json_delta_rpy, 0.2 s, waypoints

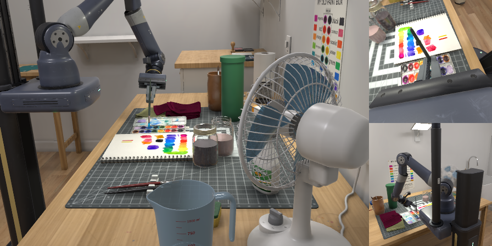R 376 106 131, -2 -79 -61, -99 -5 10, 7. Base. Camera 634 -1318 488, -8 95 -31, 100 7 -4

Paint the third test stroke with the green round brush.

{"arm": {"position": {"x": -2.7, "y": -0.5, "z": -0.5}, "rotation": {"roll": 0.1, "pitch": 0.1, "yaw": 0.0}, "grip": 0.00}}
